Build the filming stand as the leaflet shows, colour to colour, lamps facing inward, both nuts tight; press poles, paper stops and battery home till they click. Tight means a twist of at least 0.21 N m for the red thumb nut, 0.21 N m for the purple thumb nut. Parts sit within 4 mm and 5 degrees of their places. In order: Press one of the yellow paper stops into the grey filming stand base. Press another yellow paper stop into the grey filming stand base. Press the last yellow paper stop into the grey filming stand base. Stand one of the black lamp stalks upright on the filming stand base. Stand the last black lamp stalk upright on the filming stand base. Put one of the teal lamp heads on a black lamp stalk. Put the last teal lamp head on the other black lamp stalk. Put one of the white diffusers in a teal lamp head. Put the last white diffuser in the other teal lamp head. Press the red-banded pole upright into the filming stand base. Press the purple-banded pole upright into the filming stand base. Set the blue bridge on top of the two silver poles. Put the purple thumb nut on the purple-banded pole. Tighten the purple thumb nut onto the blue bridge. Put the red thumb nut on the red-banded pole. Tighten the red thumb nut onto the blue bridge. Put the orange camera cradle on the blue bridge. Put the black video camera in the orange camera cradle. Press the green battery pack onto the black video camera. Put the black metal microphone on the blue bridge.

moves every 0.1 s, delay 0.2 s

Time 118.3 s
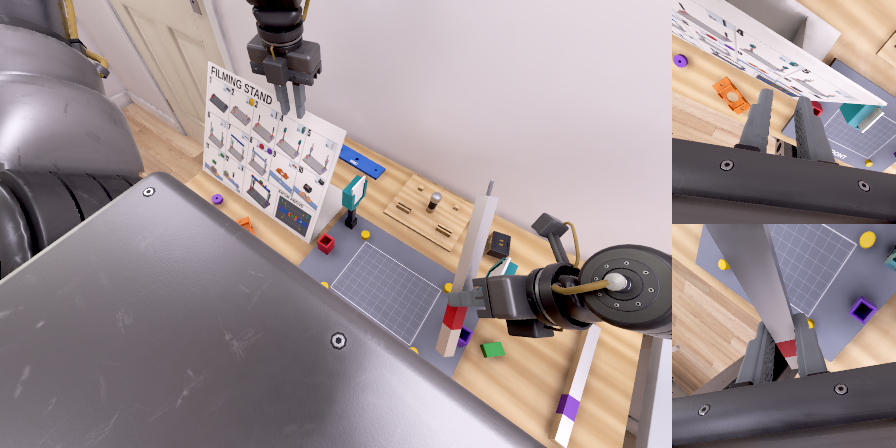C559 R543608285462589527592535516019e628528257 L480592370500600501594500466022e421510358

R457494534517488502500e477515528
R459496536517488502500e478520525
R459497537517488502500
R460499538517488502500
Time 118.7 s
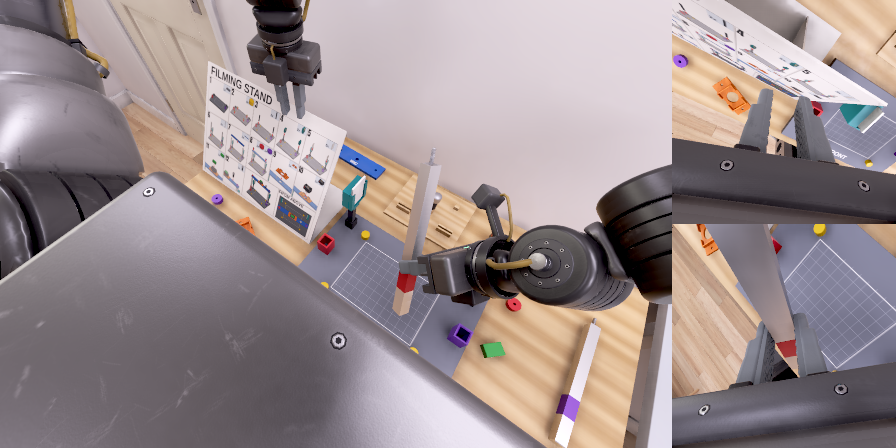C559 R525606299454580539587530540019e617533270 L480592370500600501594500466022e421510358

R461501538517488502500
R462505538517488502500
R462508538518488502500e485546511
R465516534517488502500e485550506
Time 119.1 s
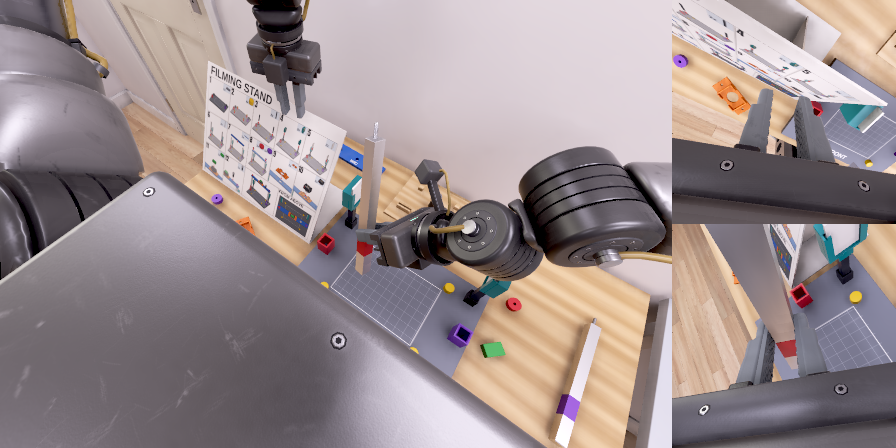C559 R509606314445568548577520560019e609548277 L480592370500600501594500466022e421510358

R468522531517488502500e487554501
R477527523515489502500
R486528515512491502500
R494524508509494501500
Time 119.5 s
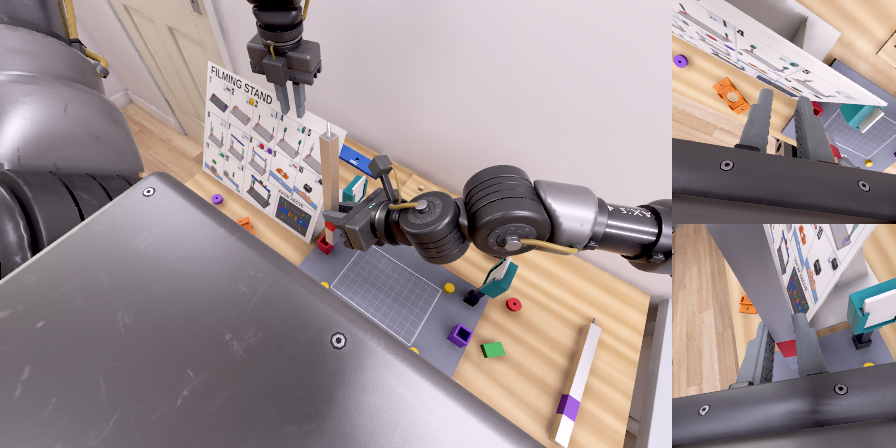C559 R496614326435556552565507575019e603568278 L480592370500600501594500466022e421510358

R498517503506496501500
R500509501
hold
hold
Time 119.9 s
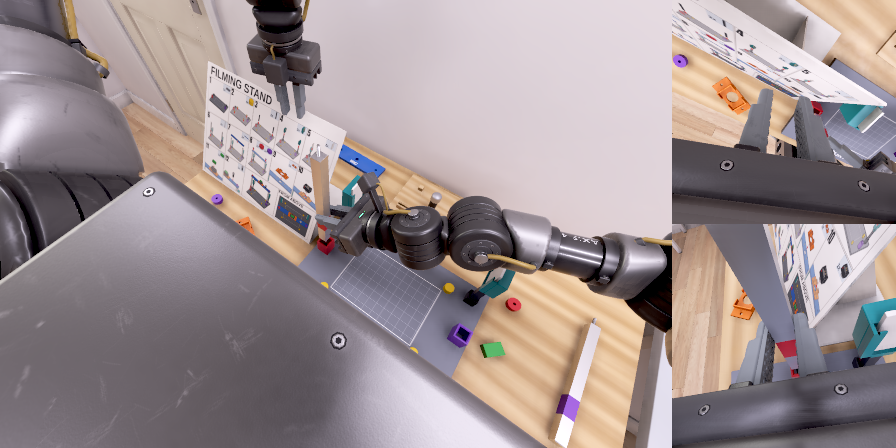C559 R493621329431550552560500580019e603578276 L480592370500600501594500466022e421510358

hold
R501501499
R501504499
R500506499
R500506500
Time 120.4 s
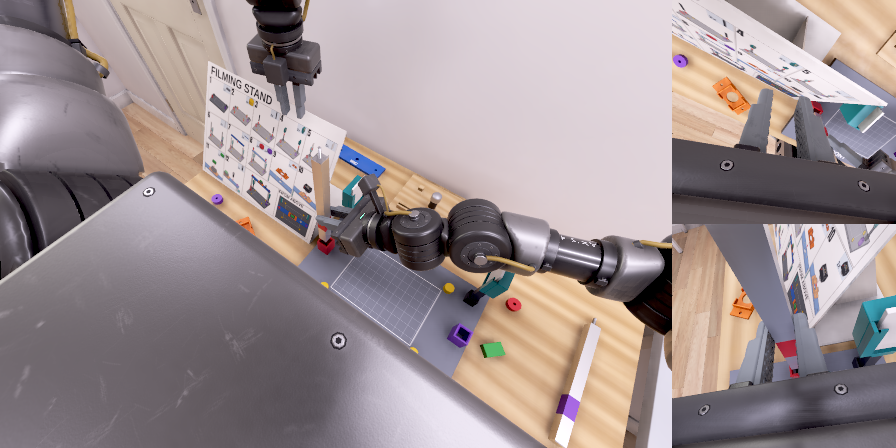C559 R494622329431550552560501580019e603579275 L480592370500600501594500466022e421510358

R500505500
R500505499
R501506499
R501506500
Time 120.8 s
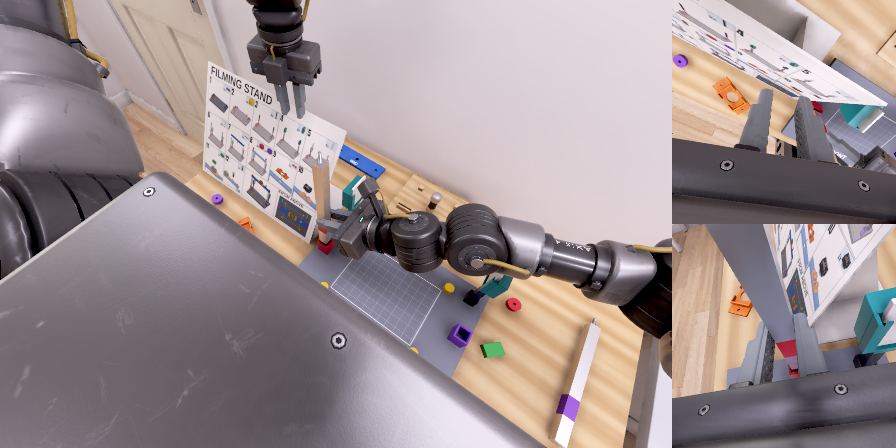C559 R494624329431550552560501580019e603580275 L480592370500600501594500466022e421510358

R500506500
R500506500
R500506499
R500506499
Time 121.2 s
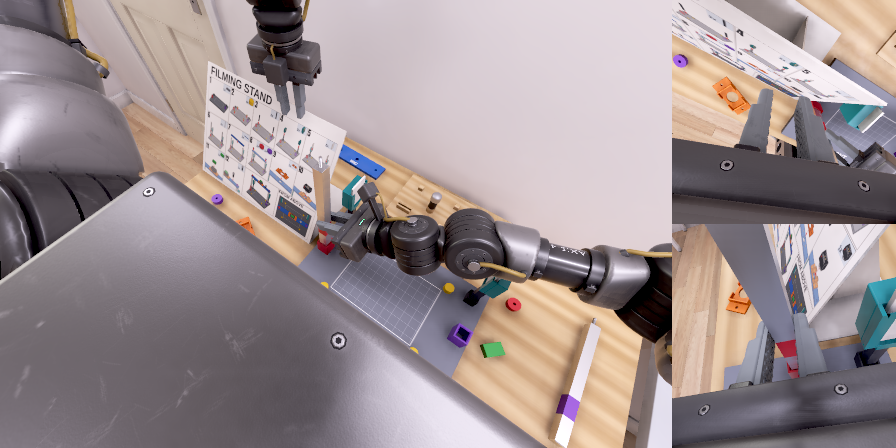C559 R494627329431550552560501580019e603582274 L480592370500600501594500466022e421510358

R500505499
R500505500
R500506500
R500506500
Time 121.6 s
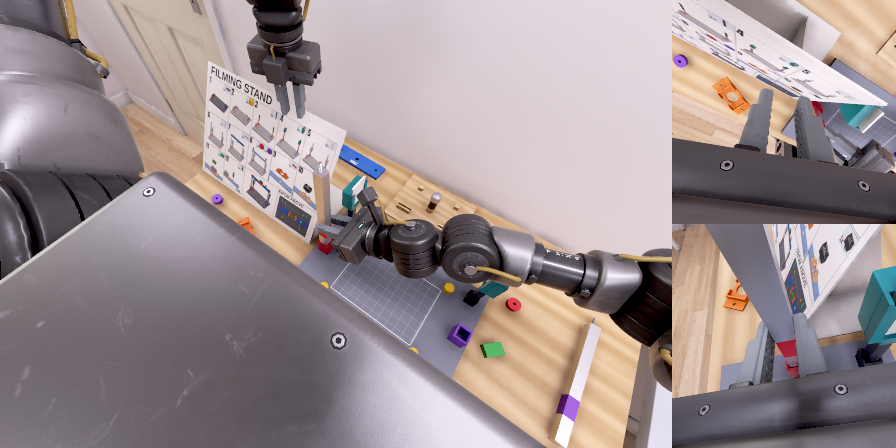C559 R494629329431550552561500580019e602584273 L480592370500600501594500466022e421510358

R500506499
R500506499
R500506500
R500505500
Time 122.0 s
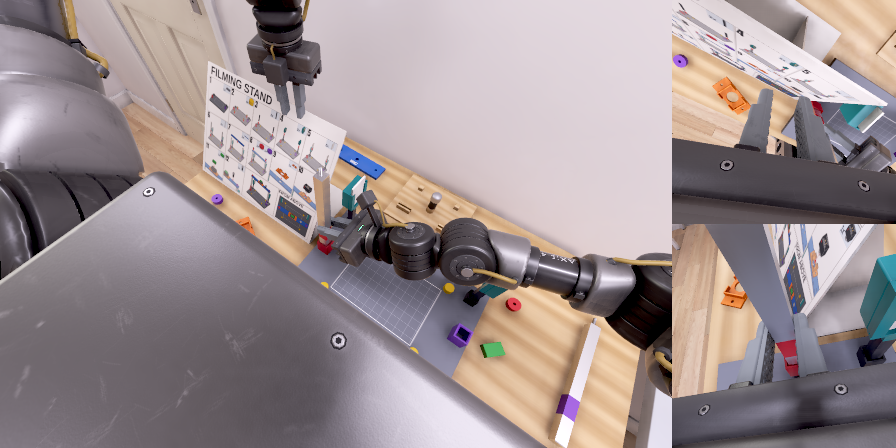C559 R494632329431550552561500580019e602586273 L480592370500600501594500466022e421510358

R500505500
R500506499
R500506499
R500506499
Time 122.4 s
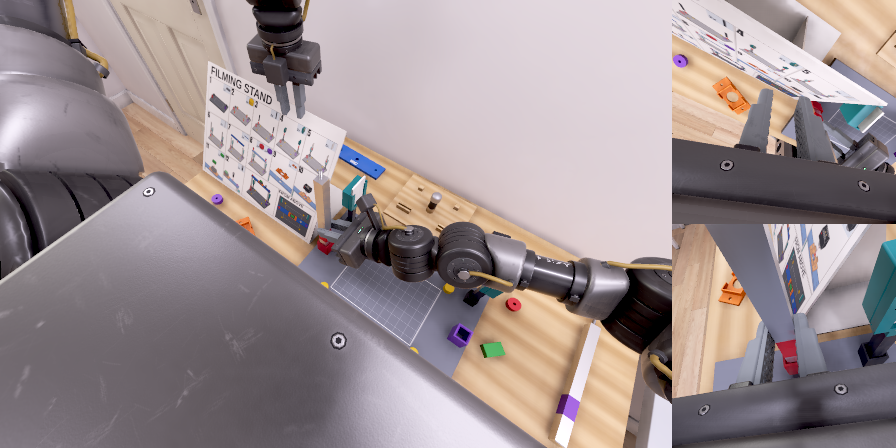C559 R494634329431550552560500580019e602588272 L480592370500600501594500466022e421510358

R500507500
R500510500
R500512500
R500513500
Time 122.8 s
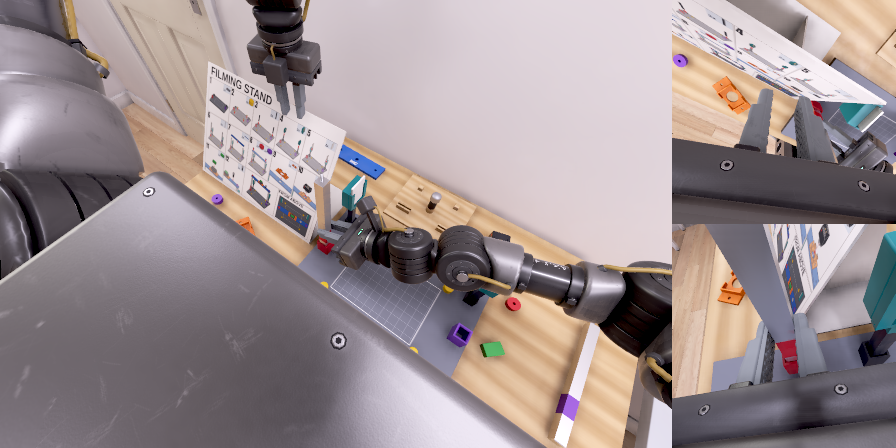C559 R494635329431549553561500580019e601589272 L480592370500600501594500466022e421510359

hold
hold
R500506499
R500501499498500498515
R500500499
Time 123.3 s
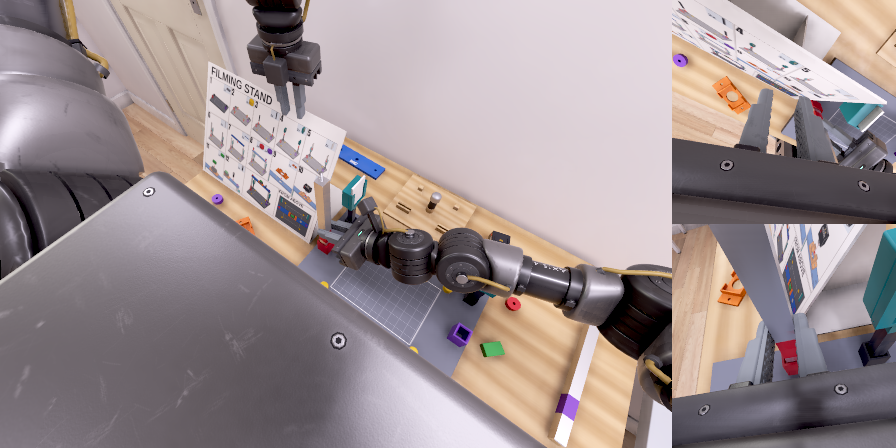C559 R494635329430548553561500580019e602590271 L480592370500600501594500466022e421511359

hold
hold
hold
hold
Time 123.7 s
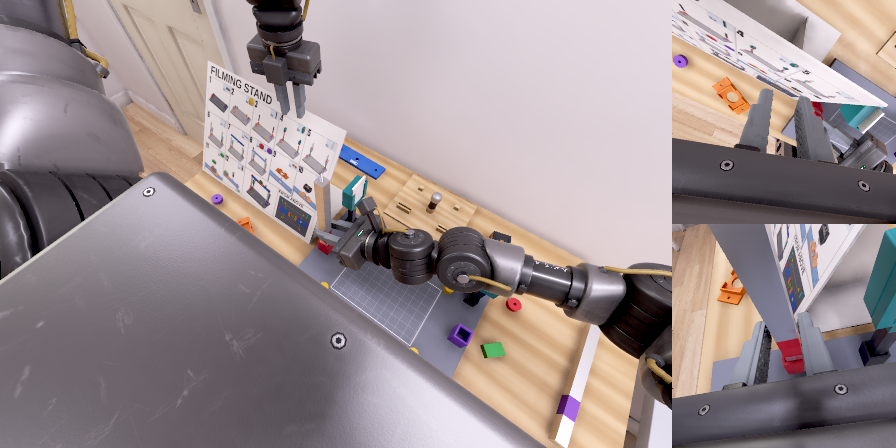C559 R494635328431549553561500580033e602589271 L480592369500600501594500466022e421510358

R501499500
R506496496
R511492492
R517486488499500500500
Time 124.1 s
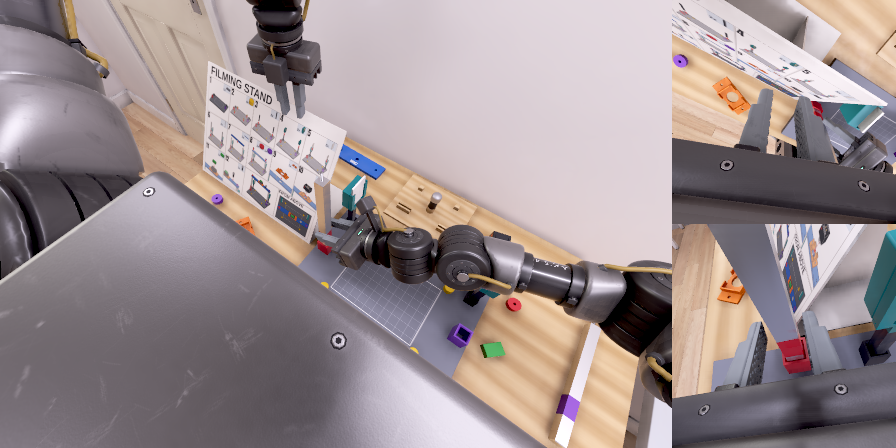C559 R494635328431550552561501580034e602589271 L480592370500600501594500466022e421510358

R520479486498500500500e521478496
R523468486496502499500
R525460486494503498500
R530458484491504497500
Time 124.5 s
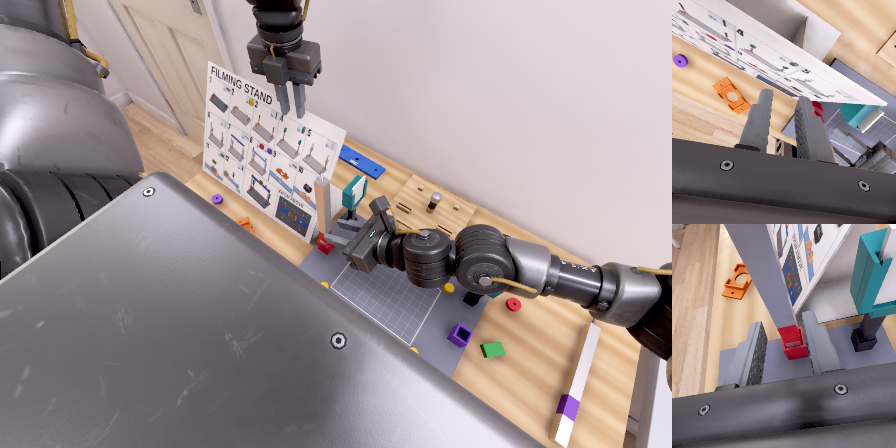C559 R500629324431551552561501579034e608584270 L480592370500600501594500466022e421510358

R536461480489506497500
R543466476487508496500e524437489
R546472473486509496500e524436484
R549477472485510496500e524439476
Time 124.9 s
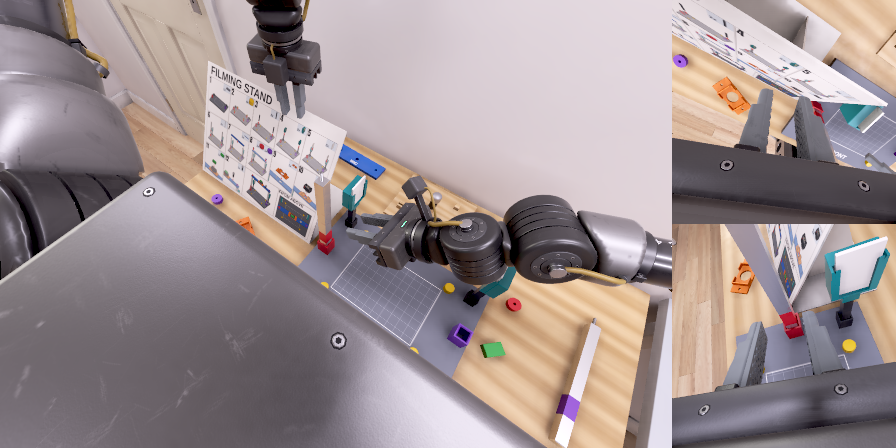C559 R512613318436559550566508575034e618563269 L480592370500600501594500466022e421510358

R550482470485511496500e522446471
R551486469485512496500e520452467
R550490468485513496500e518459465
R549494468484514496500
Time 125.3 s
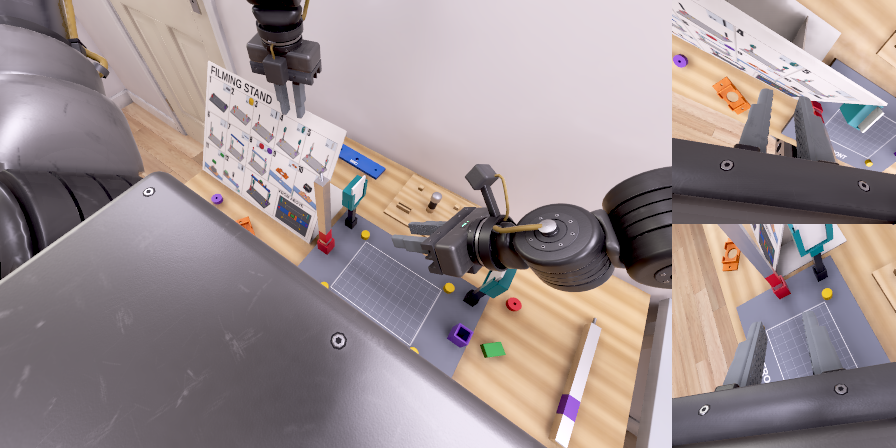C559 R534603305447572545577519561034e630535256 L480591370500600501594500466022e421510358

R548498468485515496500
R545501470485515496500
R544503470486515496500
R543506471486516496500e509483469
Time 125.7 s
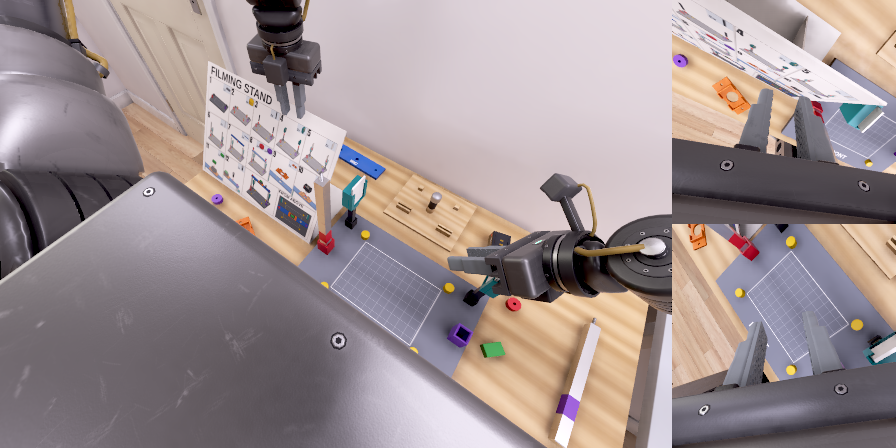C559 R551601294458582539587524542034e635526245 L480592370500600501594500466022e421510358

R542508472487516495500
R540510473487517495500
R539513474488517496500
R538516476489517496500
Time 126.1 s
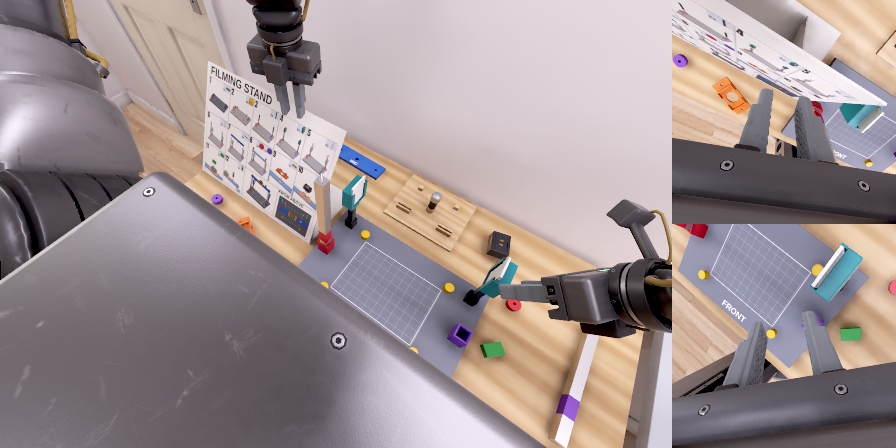C559 R568603282471590531595525518034e640520232 L480592370500600501594500466022e421510358

R539519476489517496500
R538522476489518496500e507506483
R538525476490518496500e506509484
R537529476491518495500
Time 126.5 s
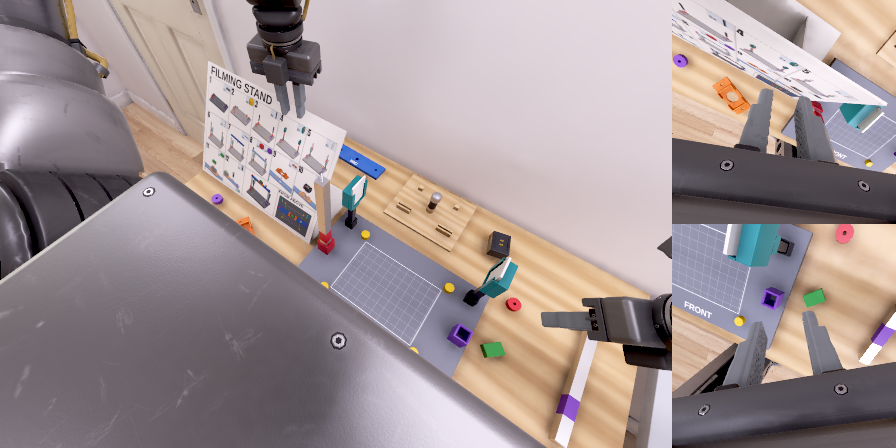C559 R586610270483596521597520488034e644522221 L480592370500600501594500466022e421510358

R536533476491518496500
R536539476491517496500
R534544477492516496500
R530547479493515496500e506529494
